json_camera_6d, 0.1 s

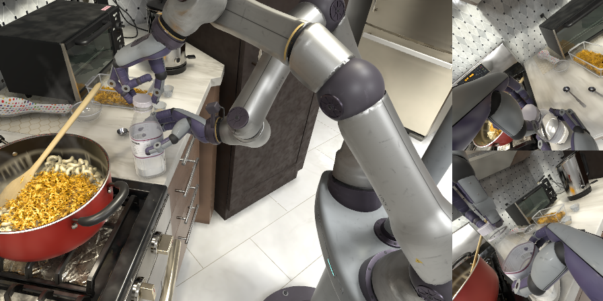R -186 -29 782, -89 46 -8, -38 -61 70, 65, tips 17 6 137, 26 88 138, 5 88 138, -15 87 134. L -181 -118 710, -8 77 64, 99 10 0, 33, tips 16 -23 137, 24 -72 138, 5 -74 138, -11 -28 71. Camera 579, 6 -77 -64
{"right": {"position": [-0.186, -0.029, 0.782], "rotation": [-0.270, -0.650, -0.711, -0.376, -0.608, 0.699], "gripper": 0.065, "thumb": [0.017, 0.006, 0.137], "index": [0.026, 0.088, 0.138], "middle": [0.005, 0.088, 0.138], "ring": [-0.015, 0.087, 0.134]}, "left": {"position": [-0.181, -0.118, 0.710], "rotation": [0.063, -0.636, 0.769, 0.995, 0.103, 0.003], "gripper": 0.033, "thumb": [0.016, -0.023, 0.137], "index": [0.024, -0.072, 0.138], "middle": [0.005, -0.074, 0.138], "ring": [-0.011, -0.028, 0.071]}}

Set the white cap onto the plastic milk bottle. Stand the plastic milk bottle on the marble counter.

{"right": {"position": [-0.186, -0.029, 0.782], "rotation": [-0.271, -0.651, -0.710, -0.376, -0.607, 0.700], "gripper": 0.050, "thumb": [0.017, 0.012, 0.137], "index": [0.026, 0.086, 0.138], "middle": [0.005, 0.086, 0.138], "ring": [-0.015, 0.086, 0.134]}, "left": {"position": [-0.182, -0.116, 0.710], "rotation": [0.011, -0.646, 0.763, 0.997, 0.063, 0.038], "gripper": 0.018, "thumb": [0.017, -0.046, 0.132], "index": [0.023, -0.060, 0.134], "middle": [0.005, -0.064, 0.134], "ring": [-0.011, -0.028, 0.071]}}
